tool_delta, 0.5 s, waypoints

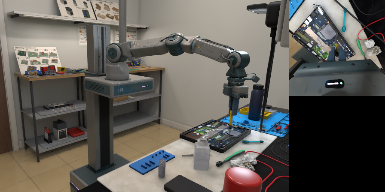R 390 275 914, 1 100 -1, 21 -1 -98, 10. Base. Camera 409, 1 23 97, 100 -2 0

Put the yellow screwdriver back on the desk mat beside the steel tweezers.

R498495500500500376490 B500500500
